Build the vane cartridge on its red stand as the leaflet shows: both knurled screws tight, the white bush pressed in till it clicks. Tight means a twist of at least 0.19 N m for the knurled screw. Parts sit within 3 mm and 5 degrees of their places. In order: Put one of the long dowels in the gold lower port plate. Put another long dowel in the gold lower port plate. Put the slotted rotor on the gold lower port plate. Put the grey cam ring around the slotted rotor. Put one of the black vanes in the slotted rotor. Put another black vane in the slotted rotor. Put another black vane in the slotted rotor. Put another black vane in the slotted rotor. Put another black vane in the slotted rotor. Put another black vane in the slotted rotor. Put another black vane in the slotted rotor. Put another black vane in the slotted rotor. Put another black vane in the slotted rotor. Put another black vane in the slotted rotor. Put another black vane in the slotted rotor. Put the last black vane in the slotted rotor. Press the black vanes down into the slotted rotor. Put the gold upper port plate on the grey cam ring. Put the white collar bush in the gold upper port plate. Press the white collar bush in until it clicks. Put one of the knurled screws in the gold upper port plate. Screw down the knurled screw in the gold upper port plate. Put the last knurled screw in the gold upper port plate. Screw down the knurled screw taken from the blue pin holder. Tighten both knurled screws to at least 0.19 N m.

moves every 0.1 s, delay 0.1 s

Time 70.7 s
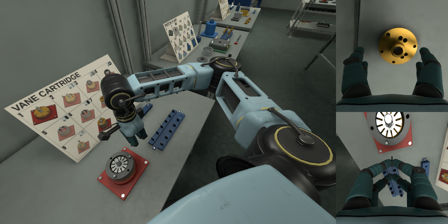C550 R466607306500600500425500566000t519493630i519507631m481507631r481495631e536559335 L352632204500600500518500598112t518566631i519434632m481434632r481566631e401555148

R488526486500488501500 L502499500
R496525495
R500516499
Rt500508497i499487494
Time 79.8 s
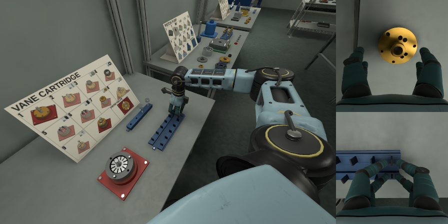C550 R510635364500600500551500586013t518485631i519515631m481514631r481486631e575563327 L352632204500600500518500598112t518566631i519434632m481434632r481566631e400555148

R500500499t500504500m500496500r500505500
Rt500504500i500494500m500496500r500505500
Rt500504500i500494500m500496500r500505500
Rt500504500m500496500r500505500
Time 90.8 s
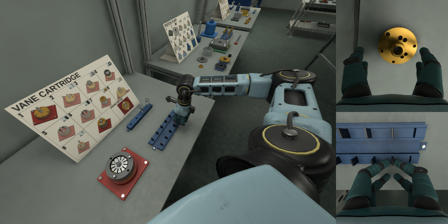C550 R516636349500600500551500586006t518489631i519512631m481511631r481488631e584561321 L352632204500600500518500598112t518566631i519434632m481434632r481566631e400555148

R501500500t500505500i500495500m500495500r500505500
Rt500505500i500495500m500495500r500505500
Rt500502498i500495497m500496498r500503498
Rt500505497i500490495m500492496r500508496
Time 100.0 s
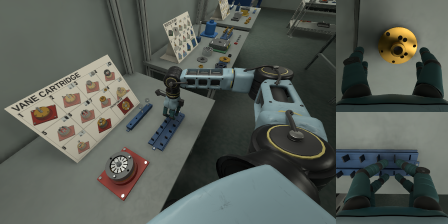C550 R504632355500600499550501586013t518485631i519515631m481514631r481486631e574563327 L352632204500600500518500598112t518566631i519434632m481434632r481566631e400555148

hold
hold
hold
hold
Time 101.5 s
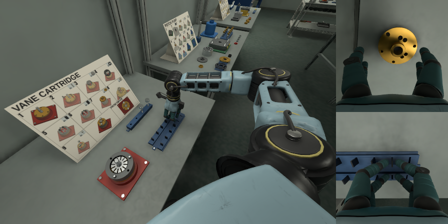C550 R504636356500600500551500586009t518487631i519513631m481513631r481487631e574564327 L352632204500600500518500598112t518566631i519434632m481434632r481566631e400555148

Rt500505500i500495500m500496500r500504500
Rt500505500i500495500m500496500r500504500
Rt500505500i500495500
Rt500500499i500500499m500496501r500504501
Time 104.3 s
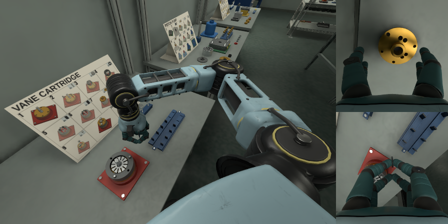C550 R468608309500600501600500502000t518494631i519508631m481506630r481494630e539562335 L352632204500600500518500598112t518566631i519434632m481434632r481566631e401555148

R458493440500534501500
R460500444500532501500
R470514457500526501500
R481526473499518501500
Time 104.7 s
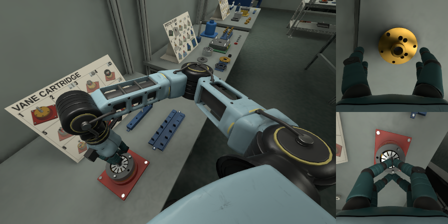C550 R453605289501600501593500464000t518494631i519508631m481506630r481494630e516561329 L352632204500600500518500598112t518566631i519434632m481434632r481566631e401555148

R493530487499510501500
R499526496
R501516500
hold
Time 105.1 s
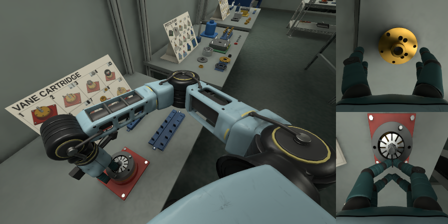C550 R448614282501600501586500449000t518494631i519508631m481506630r481494630e510565326 L352632204500600500518500598112t518566631i519434632m481434632r481566631e401555148

hold
hold
hold
hold
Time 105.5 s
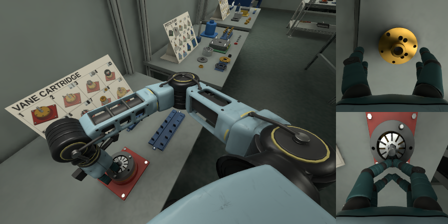C550 R448616282500600500586500449000t518494631i519508631m481506630r481494630e510566326 L352632204500600500518500598112t518566631i519434632m481434632r481566631e401555148

hold
hold
R502499500
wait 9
R501500500
R501501500
R502502500
R502503500
R502504500
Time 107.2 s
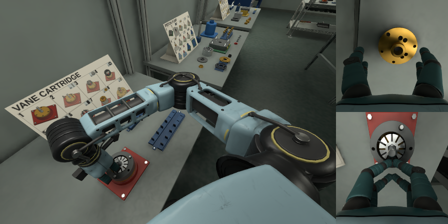C550 R448616282500600500586500449000t518494631i519508631m481506630r481494630e511566326 L352632204500600500518500598112t518566631i519434632m481434632r481566631e401555148

R501505500
R501506500
R501506500
R502506500
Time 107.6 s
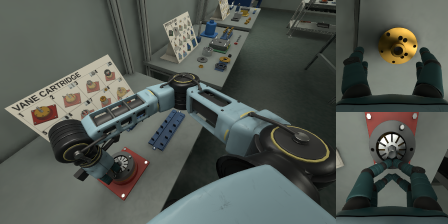C550 R448618282500600500586500449000t518494631i519508631m481506630r481494630e511567326 L352632204500600500518500598112t518566631i519434632m481434632r481566631e401555148

R502506500
hold
R501502499
hold
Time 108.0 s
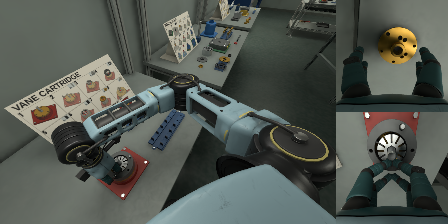C550 R448620282500600500586500449000t518494631i519508631m481506630r481494630e511568326 L352632204500600500518500598112t518566631i519434632m481434632r481566631e401555148

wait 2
Rt500507497i500488495m500492496r500508496
Rt500502499i500496499m500497499r500503499
Rt500499500i500501500m500501500r500499500
Rt500497500i500503500m500503500r500497500
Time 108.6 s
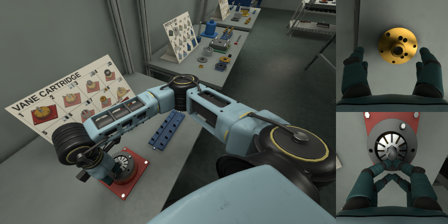C550 R448620282500600500586500449000t518494631i519508632m481506630r481494630e511568326 L352632204500600500518500598112t518566631i519434632m481434632r481566631e401555148

Rt500495500i500505500m500505500r500495500
Rt500492499i500507499m500506500r500494500
hold
Rt500497500i500503500r500496501
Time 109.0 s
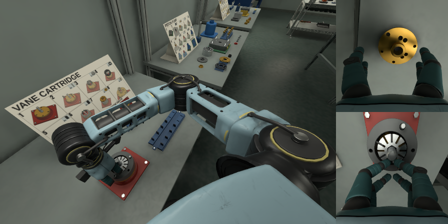C550 R448620282500600500586500449008t518488631i519512632m481511631r481490630e511568326 L352632204500600500518500598112t518566631i519434632m481434632r481566631e401555148

R501498500m500502500
R501491500i500499500
R502482501500499500500r500499500
R507471505500494500500
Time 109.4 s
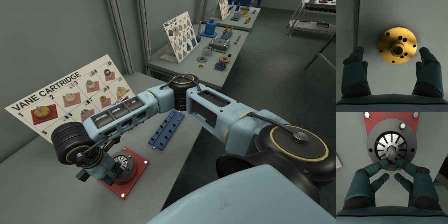C550 R448619282500600500586500449014t518485631i519515631m481514631r481486631e511568326 L352632204500600500518500598112t518566631i519434632m481434632r481566631e401555148

R515466512500487500500
R529473527500477500500
R543487540500470500500
R553501550500465500500
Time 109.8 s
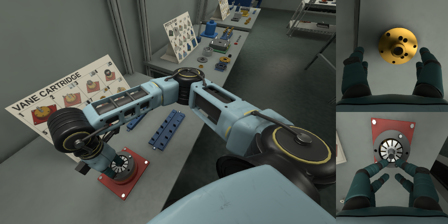C550 R451611284500600500590500457013t518485631i519515631m481514631r481486631e515563329 L352632204500600501518499598112t518566631i519434632m481434632r481566631e401555148

R556509553500463500500
R557516553500462499500
R556519553500462499500
R556522552501462499500
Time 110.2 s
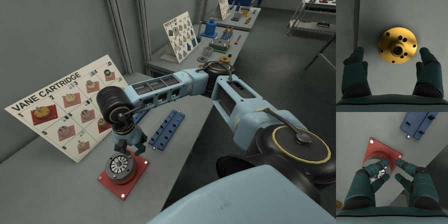C550 R469611302499600500600501501013t518485631i519515631m481514631r481486631e539563335 L352632204500600501518500598112t518566631i519434632m481434632r481566631e401555148

R556522552501462499500
R556523552501462499500
R556523552500462499500
R555522551500462500500
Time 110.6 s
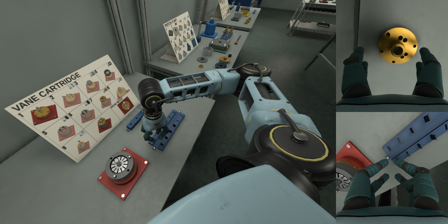C550 R488619320499600500590501544013t518485631i519515631m481514631r481486631e564562332 L352632204500600501518499598112t518566631i519434632m481434632r481566631e401555148

R552522549500464500500
R544525541501468500500
R533528531501473500500
R520528518501482500500
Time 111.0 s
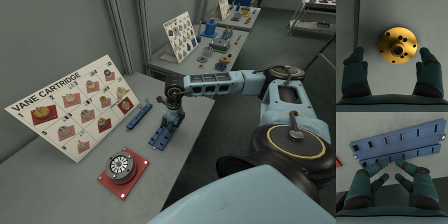C550 R503626335499600499567501574013t518485631i519515631m481514631r481486631e580561324 L352632204500600501518499598112t518566631i519434632m481434632r481566631e400555148

R510523508
R504515502
hold
hold
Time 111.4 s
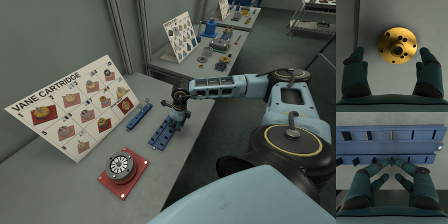C550 R510635341499600500551501586013t518485631i519515631m481514631r481486631e582562323 L352632204500600500518500598112t518566631i519434632m481434632r481566631e400555148

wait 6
R500500499
hold
hold
hold
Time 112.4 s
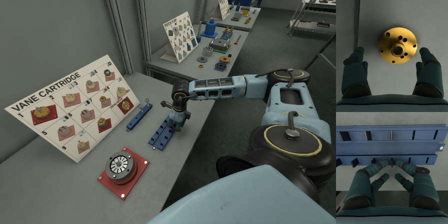C550 R510636341499600500551500586013t518485631i519515631m481514631r481486631e582562323 L352632204500600500518500598112t518566631i519434632m481434632r481566631e400555148

Rt500505500i500495500m500496500r500505500
hold
R502499499t500505500i500495500m500496500r500505500
Rt500505500i500495500m500496500r500505500
Rt500505500i500495500m500496500r500505500
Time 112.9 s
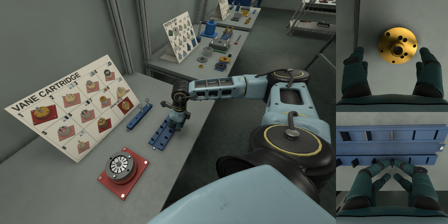C550 R510636341499600500551500586004t518490631i519511631m481511631r481490631e582562323 L352632204500600500518500598112t518566631i519434632m481434632r481566631e400555148

Rt500505500i500495500m500496500r500505500
Rt500500499i500500499m500496500
Rt500503499i500495498m500497499r500503499
Rt500507497i500490495m500493496r500508496
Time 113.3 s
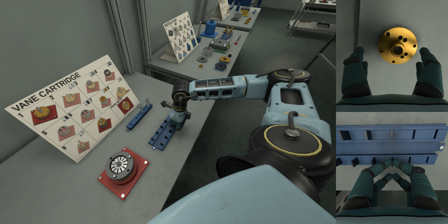C550 R510635341499600500551500586000t518493632i519509632m481508631r481494632e582562323 L352632204500600500518500598112t518566631i519434632m481434632r481566631e400555148

Rt500510496i500485493m500488494r500512493
Ri500485493r500512493
Rt500509496i500485493r500512494
hold
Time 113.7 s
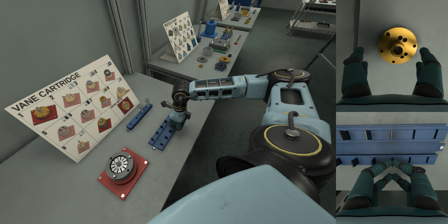C550 R510636341499600500551500586000t518494631i519508631m481507630r481495630e582562323 L352632204500600500518500598112t518566631i519434632m481434632r481566631e400555148

hold
R501492500
R500483499
R496471494500502500500
R489465486500505500500
R477466472500509500500e485494510
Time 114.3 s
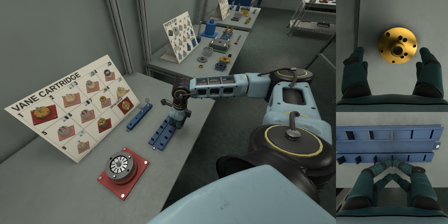C550 R510631341499600500552500586000t518494631i519508631m481507630r481495630e583561322 L352632204500600500518500598112t518566631i519434632m481434632r481566631e400555148

R466472459500511499500
R458476450500512499500
R454479446500513500500
R453479444499513500500
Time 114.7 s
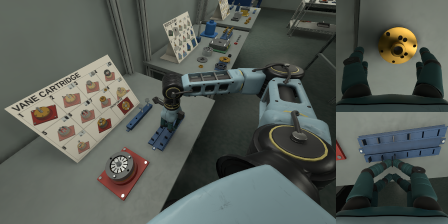C550 R499621329500600501561500579000t518494631i519508631m481507630r481495630e576560327 L352632204500600500518500598112t518566631i519434632m481434632r481566631e400555148

R454479444499513500500
R454479444499513500500e434500516
R454479444500513500500
R454479444500513501500
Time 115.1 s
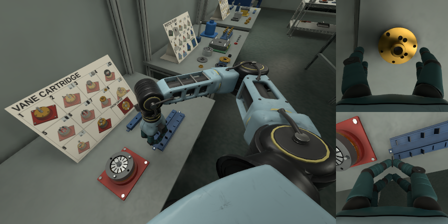C550 R483614311500600500572500569000t518494631i519508631m481507630r481495630e556562334 L352632204500600500518500598112t518566631i519434632m481434632r481566631e400555148

R454480444500513501500
R455484445499513501500
R457490449499512501500
R468507461499510501500
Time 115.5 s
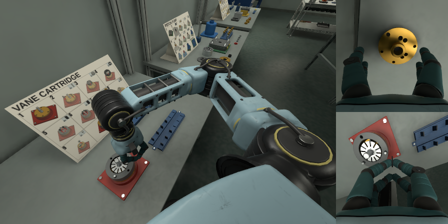C550 R467607292500600501582499557000t518494631i519508631m481507630r481495630e530560334 L352632204500600500518500598112t518566631i519434632m481434632r481566631e401555148

R481523476500507501500
R493530489
R499526497
R501516500
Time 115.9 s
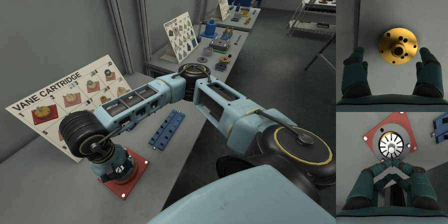C550 R459612282501600501587499549000t518494631i519508631m481507630r481495630e517563330 L353632204500600500518500598112t518566631i519434632m481434632r481566631e401555148

hold
hold
hold
hold
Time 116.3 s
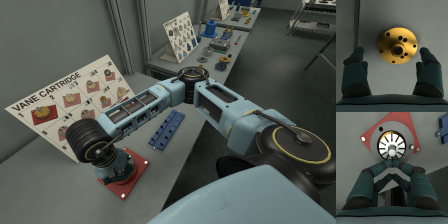C550 R458616282500600501587500549000t518494631i519508631m481507630r481495630e517564330 L352632204500600500518500598112t518566631i519434632m481434632r481566631e401555148

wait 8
R502500500
R502500500500501500500
R501501500
R501503500
R501505500
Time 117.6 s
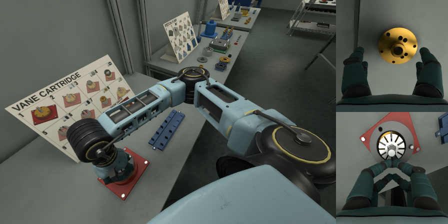C550 R458616282500600501587500548000t518494631i519508631m481507630r481495630e518565330 L352632204500600500518500598112t518566631i519434632m481434632r481566631e401555148

R502506500
R502506500
R502505500
R501505500
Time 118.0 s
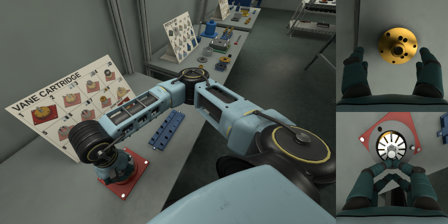C550 R458618282500600500588500548000t518494631i519508631m481507630r481495630e518565330 L352632204500600500518500598112t518566631i519434632m481434632r481566631e401555148

R501505500
R501505500
hold
hold
